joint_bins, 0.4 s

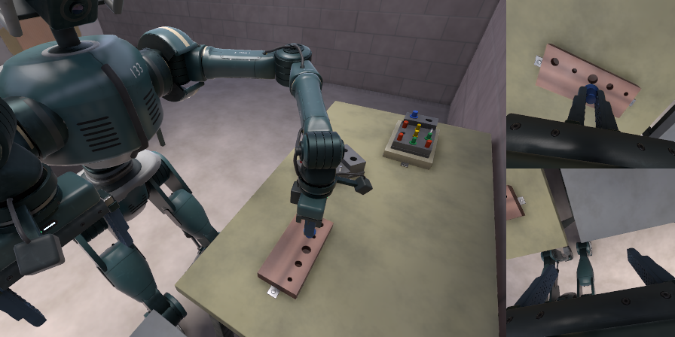R joints 125 63 -101 125 -66 97 -118, 339 -242 275, 0 0 -100, 0 -100 0, 110. L joints 91 25 -98 83 -88 82 -109, 515 98 103, 0 1 -100, 21 -98 0, 15. Torso joints 353. Base. Camera 625 -264 582, -44 63 -64, 84 54 -5

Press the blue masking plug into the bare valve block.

127 129 127 129 126 127 128 255 136 177 127 154 130 132 105 0 131 128 128 128
